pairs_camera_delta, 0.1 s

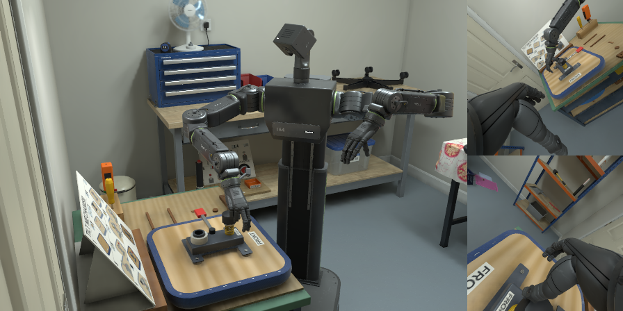R 23 216 1406, 0 93 38, 39 35 -85, 63, tips 21 2 105, 20 77 105, 6 78 105, -8 34 55, -18 33 50. L 393 3 1407, 1 93 37, 89 -18 42, 81, tips 13 10 103, 18 -89 104, 3 -90 105, -11 -90 102, -24 -88 86. Base. Camera 890, -1 -93 -36

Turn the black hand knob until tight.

R: position x=-26 y=+5 z=-9 rotation rx=-0.5 ry=-2.7 rz=-1.4 grip=-5 thumb thumb_x=-13 thumb_y=+5 thumb_z=+0 index index_x=+0 index_y=+0 index_z=+0 middle middle_x=+0 middle_y=+0 middle_z=+0 ring ring_x=+0 ring_y=+0 ring_z=+0 little little_x=+0 little_y=+0 little_z=-1 | L: position x=-2 y=+0 z=+0 rotation rx=+0.0 ry=+0.1 rz=-0.1
